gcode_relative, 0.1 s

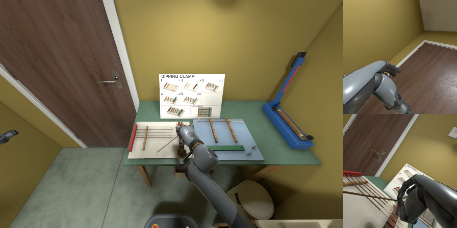R 516 -42 105, 50 26 -82, 80 22 56, 0, tips 17 39 108, 24 51 109, 6 44 65, -13 41 58. L 339 484 393, 99 -10 10, -8 -97 -24, 96, tips 17 13 122, 29 -106 123, 6 -107 125, -18 -107 121. Base. Head 0 46. Camera 155 1 649, 69 0 -73, 0 -100 0

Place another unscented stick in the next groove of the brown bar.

T1 G91 G1 X-3.3 Y8.4 Z-0.3 A1.9 B-1.7 C-3.8 S0.0
